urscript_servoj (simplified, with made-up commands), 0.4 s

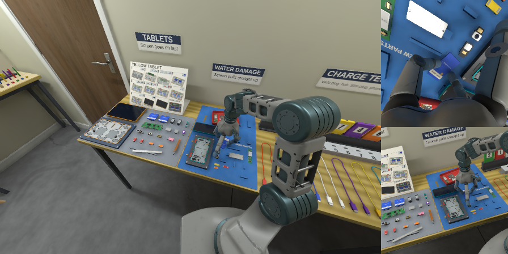R joints 56 -72 16 108 0 56 -40, 502 -40 22, -1 0 -100, 57 82 0, 28, tips 0 -24 157, 124 0 138, 0 24 157, -124 0 138. Torso joints 462. Base. Camera 21 161 633, 70 -2 -72, -3 -100 0
servoj([0.9824, -1.2520, 0.2775, 1.8849, -0.0047, 0.9845, -0.6966])
rq_move(210)
set_thumb([0.000, -0.024, 0.157])
set_index([0.124, 0.000, 0.138])
set_middle([0.000, 0.024, 0.157])
set_ring([-0.124, 0.000, 0.138])
set_torso([0.462])
set_base([0.000, 0.000, 0.0000])

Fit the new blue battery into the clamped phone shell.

servoj([0.9831, -1.2529, 0.2801, 1.8889, -0.0045, 0.9768, -0.6965])
rq_move(218)
set_thumb([0.000, -0.020, 0.157])
set_middle([0.000, 0.019, 0.157])
set_base([0.000, 0.000, -0.0003])
